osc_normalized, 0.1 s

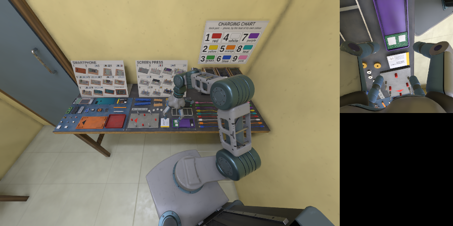R 420 -101 101, -2 20 -98, -17 97 20, 103, tips 0 -61 157, 61 0 158, 0 61 157, -61 0 158. Base. Head -27 52. Camera 7 129 716, 55 -27 -79, -45 -89 0

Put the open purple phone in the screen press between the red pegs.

[-0.057, -0.077, -0.021, -0.039, -0.013, 0.038, -0.28, 0.000, 0.000, 0.000, 0.000, 0.000, 0.000, 0.000, 0.000, 0.000, 0.000, 0.000, 0.000, 0.000, 0.000, 0.000, 0.000, 0.000]
